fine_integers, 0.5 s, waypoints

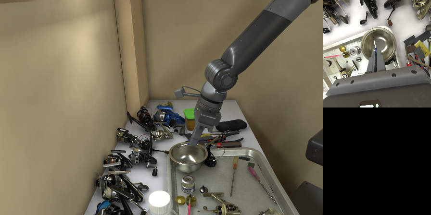R 338 557 864, 22 23 -95, 73 -68 0, 3. Camera -126 1036 1295, 71 -56 -43, -63 -78 -5
33774,55700,86417,-27371,-11850,-4517,302

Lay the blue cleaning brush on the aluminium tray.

25885,52979,86248,-21408,-18473,-4209,0
